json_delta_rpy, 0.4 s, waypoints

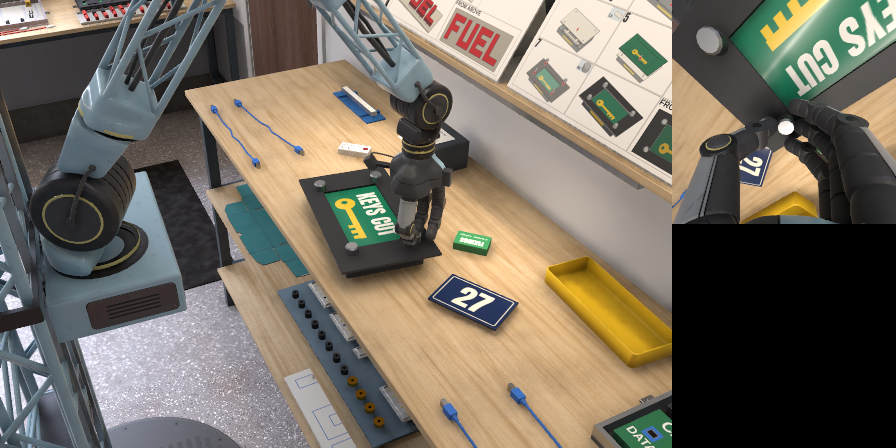R 631 -44 78, 1 0 -100, 73 69 0, 20, tips 0 -20 175, 30 14 176, 0 23 179, -30 12 176. Camera 99 -1019 869, 29 77 -57, 93 -37 -2

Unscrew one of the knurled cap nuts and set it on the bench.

{"arm": {"position": {"x": 1.1, "y": -0.3, "z": 0.6}, "rotation": {"roll": 0.2, "pitch": -0.1, "yaw": 46.2}, "grip": 0.03, "thumb": {"thumb_x": 0.0, "thumb_y": 7.3, "thumb_z": -2.3}, "index": {"index_x": 0.0, "index_y": 0.3, "index_z": 0.2}, "middle": {"middle_x": 0.0, "middle_y": -10.7, "middle_z": -3.0}, "ring": {"ring_x": 0.0, "ring_y": 0.3, "ring_z": -0.2}}}
